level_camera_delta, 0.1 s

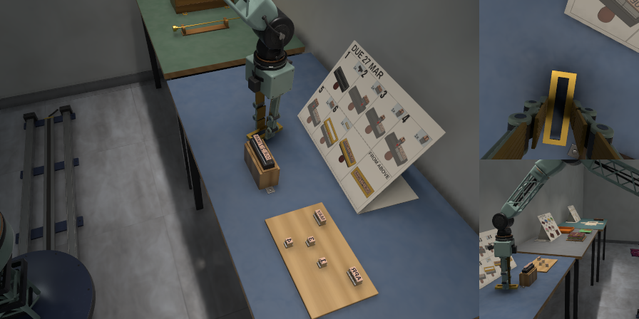R 82 776 851, 0 100 0, 58 0 -82, 37. Camera 818, 0 74 68, 100 0 0

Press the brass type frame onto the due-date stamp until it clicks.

R500453496500478500463
